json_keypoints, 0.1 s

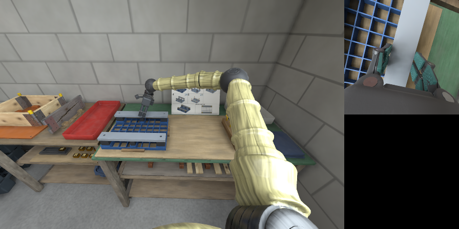R 901 -258 112, 20 31 -93, 84 -54 0, 57. Base. Head -31 35. Camera 126 -46 628, 70 -42 -57, -52 -86 0
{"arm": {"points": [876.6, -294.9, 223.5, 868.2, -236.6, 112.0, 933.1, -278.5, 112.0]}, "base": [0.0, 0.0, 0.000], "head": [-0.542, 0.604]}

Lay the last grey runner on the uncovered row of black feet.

{"arm": {"points": [878.3, -295.1, 223.0, 863.0, -232.5, 112.0, 939.8, -282.0, 111.1]}, "base": [0.2, 0.0, 0.000], "head": [-0.540, 0.605]}
